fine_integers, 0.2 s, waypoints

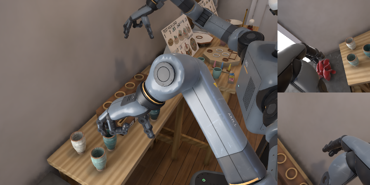R 574 -191 362, 0 0 -100, 100 -1 0, 96, tips 17 -12 122, 29 104 124, 6 105 125, -13 40 67. L 497 349 322, 0 0 -100, -100 0 0, 96, tips 17 13 122, 29 -106 123, 6 -107 125, -13 -40 67. Camera 386 708 723, 17 -78 -60, -98 -20 -2
57445,-19114,36235,22270,22153,-9,9600,1687,-1167,12228,2884,10391,12413,560,10544,12460,-1307,4003,6721,49671,34863,32248,22208,-22216,-3,9600,1680,1297,12184,2906,-10597,12349,560,-10689,12459,-1309,-4018,6699

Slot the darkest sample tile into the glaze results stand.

56289,-21177,34021,22496,21802,-288,7773,1687,33,12328,2784,9291,12413,560,9344,12460,-1301,4007,6761,49665,34818,32264,22212,-22228,-2,9600,1684,1263,12196,2906,-10597,12349,560,-10689,12459,-1290,-4020,6687
